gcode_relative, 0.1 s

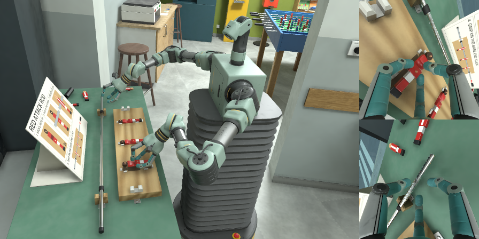R 654 -382 876, 70 6 -71, -71 -6 -70, 41, tips 0 -29 146, 25 14 147, -25 14 147. L 487 231 890, 66 6 -75, 75 6 66, 27, tips 0 19 143, 21 -9 145, -21 -9 145. Base. Camera 485 1179 1695, -15 -84 -53, -99 14 6

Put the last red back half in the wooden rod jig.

T1 G91 G1 X0.0 Y0.0 Z0.0 A0.0 B0.0 C0.0 S41.7
T2 G91 G1 X0.4 Y0.3 Z-4.8 A0.0 B0.0 C0.0 S11.6
